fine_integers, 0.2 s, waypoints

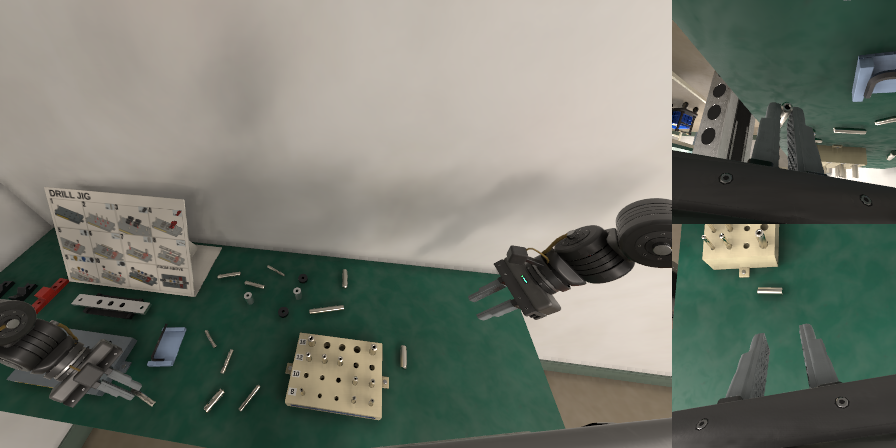R 350 -329 210, 0 57 -82, 100 0 0, 30. L 289 442 48, -27 -59 -76, 87 -49 7, 9. Base. Camera 130 -6 725, 68 -5 -73, -8 -100 0
35027,-32928,20995,-18703,-18724,-5890,2981,28924,44225,4805,22732,12973,-7871,860,0,0,0

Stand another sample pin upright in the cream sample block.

35002,-32990,20983,-18703,-18721,-5898,2981,29028,38818,8272,24092,7487,-6681,0,2,0,-3
